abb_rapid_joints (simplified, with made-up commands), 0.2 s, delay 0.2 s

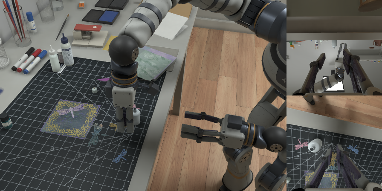R joints 147 13 35 60 -36 -68 62, 576 -175 50, 6 5 -100, 65 76 8, 13. L joints 37 19 137 124 -162 -27 4, 426 -78 41, 63 -78 0, 78 63 0, 52. Torso joints 344. Camera 856 292 648, -44 -60 -67, -81 59 0
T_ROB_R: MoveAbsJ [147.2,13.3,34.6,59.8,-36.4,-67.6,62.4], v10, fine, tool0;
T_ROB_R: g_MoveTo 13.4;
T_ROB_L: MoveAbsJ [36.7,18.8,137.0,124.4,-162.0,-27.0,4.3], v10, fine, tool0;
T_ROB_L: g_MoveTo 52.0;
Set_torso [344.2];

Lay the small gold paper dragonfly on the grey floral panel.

T_ROB_R: MoveAbsJ [145.5,17.5,34.1,55.8,-36.0,-62.6,70.8], v150, fine, tool0;
T_ROB_R: g_MoveTo 12.2;
